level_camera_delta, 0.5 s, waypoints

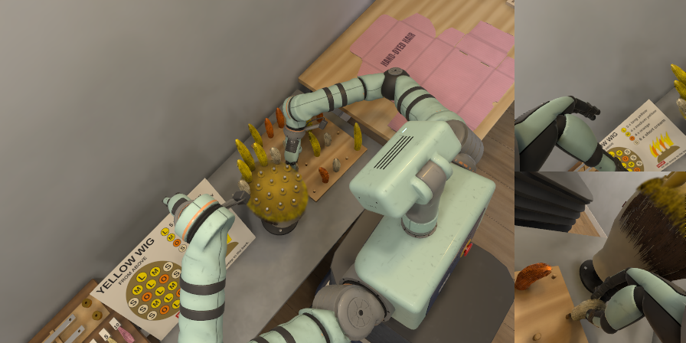R -26 1203 562, 0 100 1, -36 1 -93, 13, tips 13 28 103, 20 52 105, 5 54 105. L -218 762 251, 0 100 0, 79 0 -61, 81, tips 13 10 103, 18 -89 104, 3 -90 105. Base. Camera 1302, -11 91 41, 99 12 0

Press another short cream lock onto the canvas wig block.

R515315474498530500487t501520492i498489496m499489495 L500500500500500500500 B500500500
